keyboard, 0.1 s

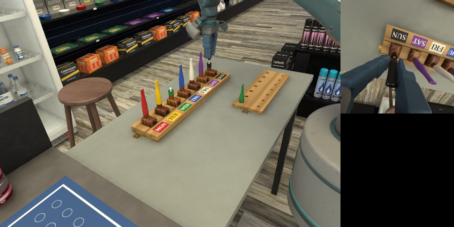R 143 433 1133, -2 100 -2, -60 -3 -80, 19. Base. Camera 559, -4 55 84, 100 8 0

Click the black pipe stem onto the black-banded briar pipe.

> f2 x19
